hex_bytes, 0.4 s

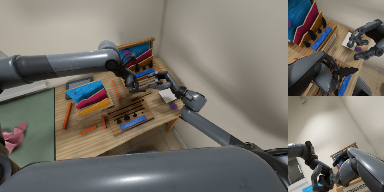R 33 388 332, -98 20 6, -2 -37 93, 12, tips 17 26 123, 25 66 125, 6 44 75, -13 40 66. L -47 444 306, 25 72 -65, -21 -61 -76, 0, tips 16 -36 107, 25 -55 109, 6 -45 64, -14 -43 57. Base. Head -4 57. Camera 638, 0 84 54, 100 0 0

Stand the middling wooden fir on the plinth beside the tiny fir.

75A6739078C57B67A8DF08008008008008008008008008008008008007CC7F381D79582C7CEFFF800800800800800800800800800800800800800800800800800
